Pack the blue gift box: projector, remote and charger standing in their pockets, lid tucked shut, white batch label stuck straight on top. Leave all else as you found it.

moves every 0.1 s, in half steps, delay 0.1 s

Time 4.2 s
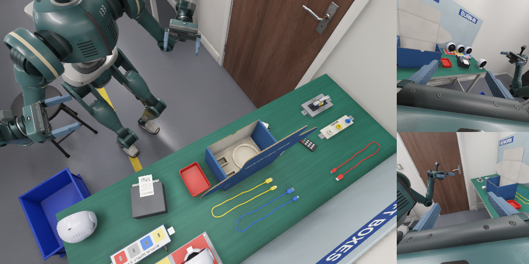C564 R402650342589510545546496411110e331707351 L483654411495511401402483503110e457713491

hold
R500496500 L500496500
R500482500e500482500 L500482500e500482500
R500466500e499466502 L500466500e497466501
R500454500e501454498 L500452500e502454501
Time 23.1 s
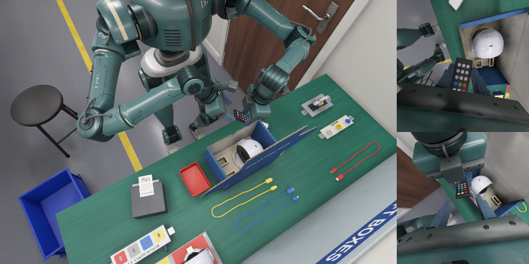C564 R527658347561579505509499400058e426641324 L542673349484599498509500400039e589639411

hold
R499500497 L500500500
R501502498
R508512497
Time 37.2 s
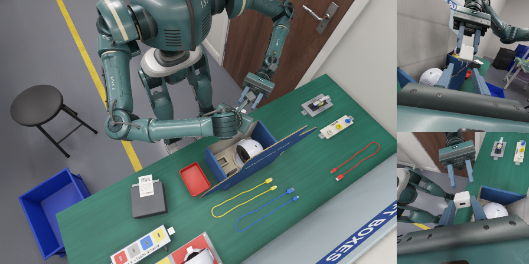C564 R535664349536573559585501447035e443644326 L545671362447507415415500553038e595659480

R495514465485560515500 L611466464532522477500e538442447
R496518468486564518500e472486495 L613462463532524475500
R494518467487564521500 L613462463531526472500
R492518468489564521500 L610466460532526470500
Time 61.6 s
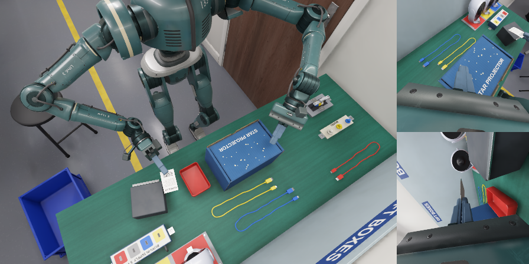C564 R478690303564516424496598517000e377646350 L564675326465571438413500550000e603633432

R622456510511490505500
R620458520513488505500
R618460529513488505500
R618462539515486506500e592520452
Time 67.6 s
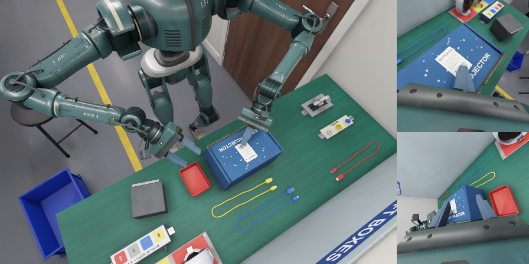C564 R495666308578551463438568462060e379624342 L541688330466570437413501549000e600639428

hold
L498496504
L500482504502500501540
L510458507500498500540
L525444517500494500540
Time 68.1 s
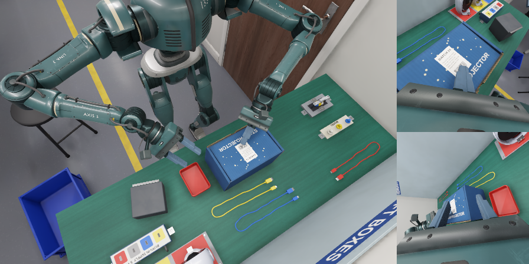C564 R495666307578551463437568462060e380624342 L541687331466570438413500549000e600639428

L549450534497486501540e522472551
L571462548497478503540e527476579
L587470561495474502535e525478595
L592472565495472502500
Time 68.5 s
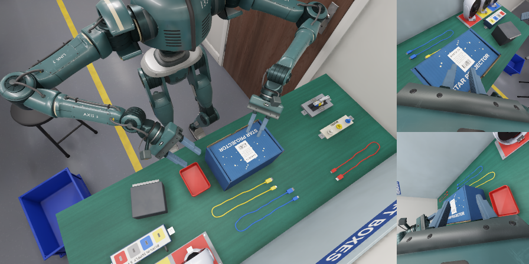C564 R495666307578551463437568462060e380624342 L551677337471569434408500540034e604633438

L594472566495472502500
L593472563495472502500
L584476558496474500500
L570480549497478501500
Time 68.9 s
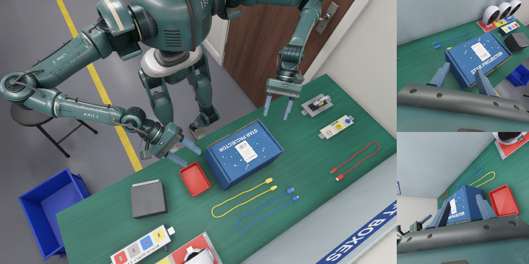C564 R495666307578551463437568462060e380624342 L573670353487566426402500518060e607629466

L549484534497486501500
L531492520497492501500
L514498508500496500500
hold
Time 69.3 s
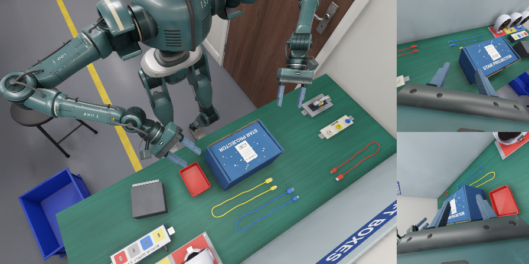C564 R495666307578551463437568462060e380624342 L582667359493564423400500509060e606628473

hold
L500500500
hold
hold
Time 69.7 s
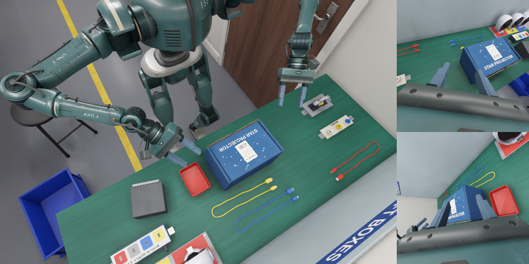C564 R495666307578551463437568462060e380624342 L583667359494564424400500508060e606628474

hold
hold
hold
hold
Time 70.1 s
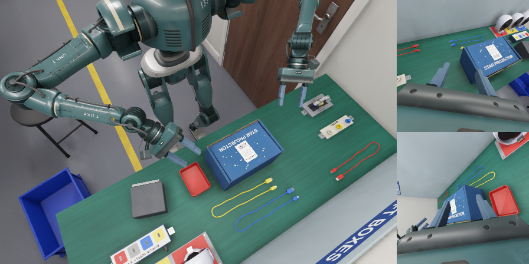C564 R495666307578551463437568462060e380624342 L583667359494564424400500508060e606628474

done
